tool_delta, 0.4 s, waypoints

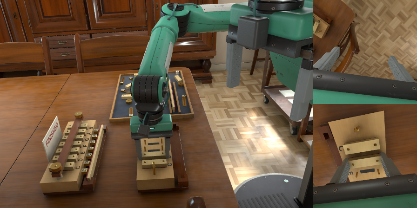R -37 511 634, 0 100 0, -100 0 -3, 67. L 144 188 362, 0 100 1, 48 0 -87, 110. Base. Camera 576, -3 48 88, 100 6 0

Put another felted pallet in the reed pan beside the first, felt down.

R500501501500500500515 L500500500 B500500500
